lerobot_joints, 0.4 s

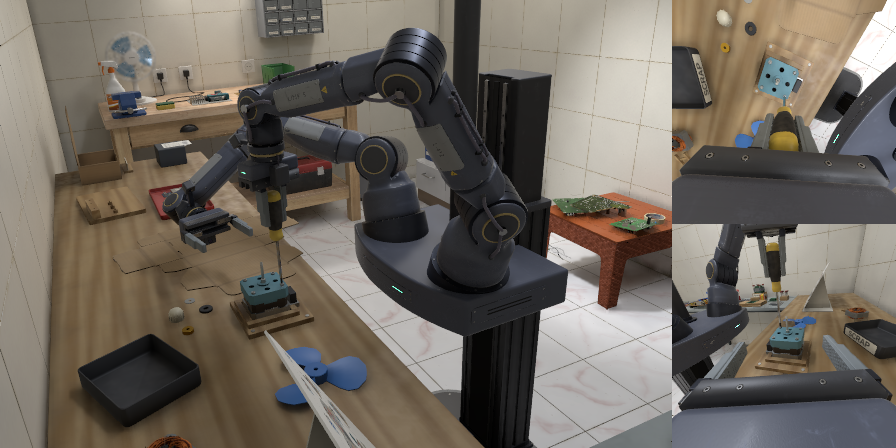R joints 46 63 35 73 21 93 56, 468 -208 131, -26 96 -7, 97 26 0, 110. L joints -17 37 33 90 -33 77 -13, 408 -28 230, 0 0 -100, -96 -28 0, 29. Torso joints 500. Base. Camera 727 977 640, -38 -84 -38, -90 43 -5
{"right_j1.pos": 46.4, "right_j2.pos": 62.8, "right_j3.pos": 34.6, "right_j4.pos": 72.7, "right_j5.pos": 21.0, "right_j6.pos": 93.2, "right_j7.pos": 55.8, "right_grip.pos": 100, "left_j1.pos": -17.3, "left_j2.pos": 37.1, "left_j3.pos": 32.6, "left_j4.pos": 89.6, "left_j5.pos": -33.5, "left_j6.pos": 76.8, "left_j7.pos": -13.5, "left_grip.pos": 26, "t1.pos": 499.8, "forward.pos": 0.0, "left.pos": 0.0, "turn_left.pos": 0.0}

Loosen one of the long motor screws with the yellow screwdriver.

{"right_j1.pos": 46.4, "right_j2.pos": 62.7, "right_j3.pos": 34.6, "right_j4.pos": 72.8, "right_j5.pos": 21.0, "right_j6.pos": 93.2, "right_j7.pos": 55.8, "right_grip.pos": 100, "left_j1.pos": -24.3, "left_j2.pos": 34.5, "left_j3.pos": 21.0, "left_j4.pos": 90.2, "left_j5.pos": -27.2, "left_j6.pos": 73.6, "left_j7.pos": 37.5, "left_grip.pos": 0, "t1.pos": 499.2, "forward.pos": 0.1, "left.pos": 0.0, "turn_left.pos": 0.0}
